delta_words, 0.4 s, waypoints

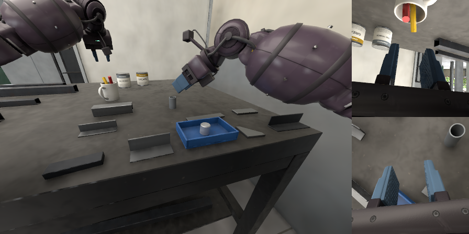R 19 77 391, -66 65 37, 49 1 87, 41. L -331 -9 590, -30 80 52, -87 0 -50, 34. Head 30 26. Camera 215, 0 45 90, 100 0 0

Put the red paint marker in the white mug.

R right 0 L up 2 near 3 tipaway 0
